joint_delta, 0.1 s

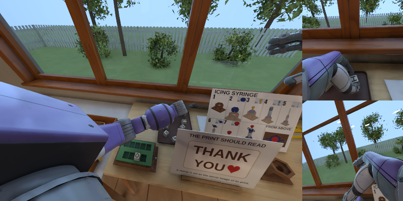R joints 72 39 -21 118 -92 64 -127, 427 -34 492, -11 85 -52, 89 32 33, 96, tips 15 -12 123, 21 106 124, 4 106 125, -13 107 122. L joints 47 21 -38 78 1 -64 95, 620 166 33, 37 -33 -87, -66 -75 0, 19, tips 16 -23 124, 15 -71 126, 6 -43 74, -10 -40 66. Torso joints 516. Base. Camera 98 52 560, 60 46 -65, 61 -79 0

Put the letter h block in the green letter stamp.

L497498500493495508503501t500500500i500500499m500500500r500500500 B500500500
